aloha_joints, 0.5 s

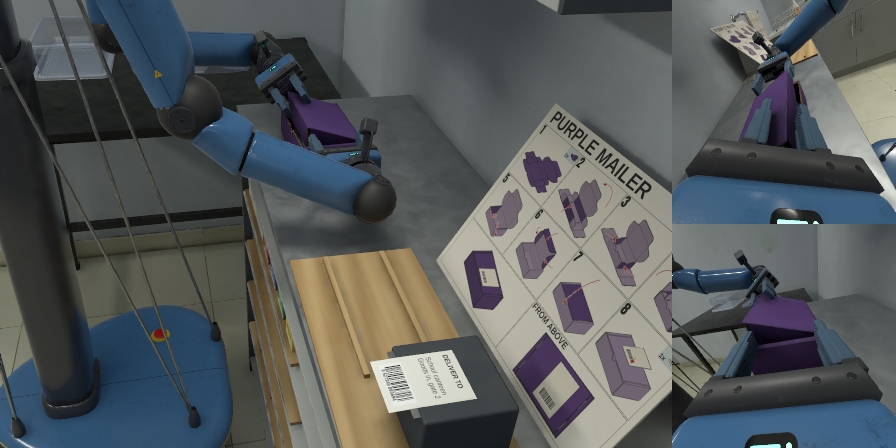R joints 17 14 56 82 -106 69, 466 -110 74, -2 100 -2, 100 2 0, 80. L joints 7 -6 90 81 -88 49, 415 37 92, 14 -98 -16, -82 -2 -57, 35. Torso joints 750. Base. Camera 170 -1210 637, 22 81 -55, 97 -24 4
[0.128, -0.112, 1.574, 1.408, -1.536, 0.848, 0.38, 0.290, 0.246, 0.978, 1.439, -1.855, 1.203, 0.85, 0.750, 0.000, 0.000, 0.000]

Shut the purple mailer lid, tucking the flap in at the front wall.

[0.119, -0.087, 1.574, 1.357, -1.609, 1.347, 0.49, 0.384, 0.174, 1.205, 1.377, -1.884, 1.224, 0.37, 0.749, 0.000, 0.000, 0.000]
